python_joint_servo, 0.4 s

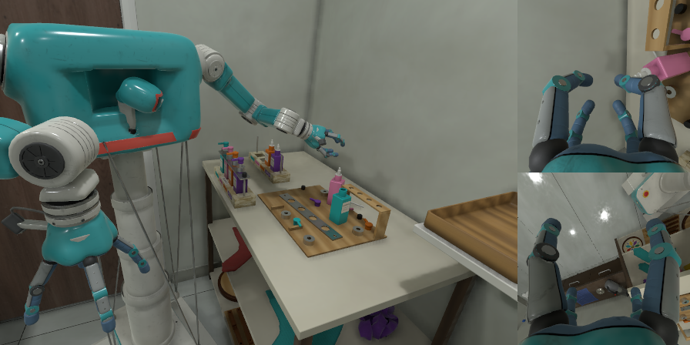R joints 68 46 -69 92 -100 86 148, 485 -202 214, 0 0 -100, 0 100 0, 126, tips 0 -73 123, 72 0 123, 0 72 123, -72 0 123. L joints -17 52 2 126 -11 -87 124, 339 608 242, 45 78 -45, 46 -63 -63, 42, tips 0 28 123, 28 0 123, 0 -28 123, -28 0 123. Torso joints 582. Base. Camera 867 -232 542, -68 62 -40, 66 75 4
right.servo_j([1.185, 0.806, -1.198, 1.602, -1.747, 1.495, 2.582])
right.gripper.move(0.126)
right.move_thumb(0.000, -0.073, 0.123)
right.move_index(0.072, 0.000, 0.123)
right.move_middle(0.000, 0.072, 0.123)
right.move_ring(-0.072, 0.000, 0.123)
left.servo_j([-0.294, 0.914, 0.043, 2.205, -0.188, -1.514, 2.172])
left.gripper.move(0.042)
left.move_thumb(0.000, 0.028, 0.123)
left.move_index(0.028, 0.000, 0.123)
left.move_middle(0.000, -0.028, 0.123)
left.move_ring(-0.028, 0.000, 0.123)
torso.move(0.582)
base.move(0.000, 0.000, 0.000)

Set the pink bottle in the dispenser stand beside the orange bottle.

left.servo_j([-0.297, 1.083, 0.318, 2.081, 0.641, -1.478, 1.834])
left.move_thumb(0.000, 0.027, 0.123)
left.move_index(0.028, 0.000, 0.122)
